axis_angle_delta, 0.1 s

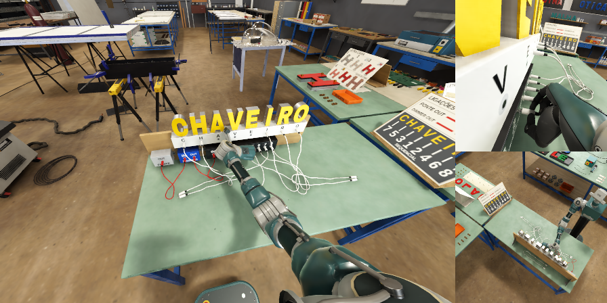R 683 -240 50, 48 -20 -85, -13 -98 15, 0, tips 16 35 106, 18 56 109, 6 45 63, -10 42 57, -22 42 52. Base. Head -11 46. Camera 131 -18 666, 68 -14 -72, -20 -98 0

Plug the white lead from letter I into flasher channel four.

position: 0.6 0.1 0.1; rotation: 0.15 -0.96 -0.24 0.2; thumb: 0.4 2.1 -1.3; index: 0.5 -2.1 -1.6; middle: 0.0 0.0 0.0; ring: 0.0 0.0 0.0; little: 0.0 0.0 -0.1
base: 0.0 0.0 0.0
head: 0.1 0.0
